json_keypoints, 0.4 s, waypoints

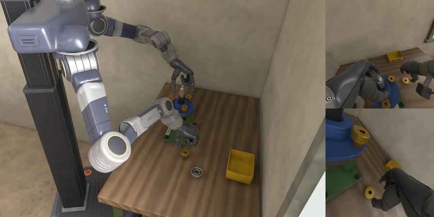R 460 -197 71, 0 -1 -100, 100 0 0, 32, tips 15 14 124, 15 79 125, 6 43 74, -10 40 66, -21 39 59. L 459 -36 239, -10 -41 -91, -97 26 -1, 37, tips 15 -11 125, 15 -82 126, 6 -44 74, -9 -40 66, -22 -39 59. Base. Camera 248 -970 821, 11 81 -58, 99 -12 2
{"right": {"points": [459.7, -196.2, 191.2, 433.8, -197.1, 71.1, 485.8, -197.0, 71.2], "thumb": [15.2, 14.3, 124.1], "index": [14.6, 79.3, 125.3], "middle": [5.9, 43.3, 74.1], "ring": [-9.6, 40.1, 65.8], "little": [-21.2, 39.3, 59.3]}, "left": {"points": [471.2, 13.6, 347.5, 431.4, -28.5, 238.6, 486.3, -43.1, 239.0], "thumb": [15.2, -11.2, 124.5], "index": [15.0, -82.5, 125.9], "middle": [6.5, -43.5, 74.4], "ring": [-9.5, -40.2, 65.7], "little": [-21.7, -39.3, 59.4]}, "base": [0.0, 0.0, 0.000]}

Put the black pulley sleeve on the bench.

{"right": {"points": [459.7, -196.3, 191.2, 433.8, -197.2, 71.2, 485.8, -197.1, 71.2], "thumb": [15.3, 14.4, 124.1], "middle": [5.9, 43.3, 74.2], "ring": [-9.6, 40.5, 65.6], "little": [-20.8, 39.3, 58.7]}, "left": {"points": [471.0, 15.1, 340.1, 433.2, -27.5, 231.2, 484.2, -41.0, 231.6], "thumb": [15.2, -16.2, 124.5], "index": [15.0, -78.5, 125.9], "middle": [6.5, -43.6, 73.8], "ring": [-9.5, -40.2, 65.9], "little": [-21.6, -39.3, 59.5]}}
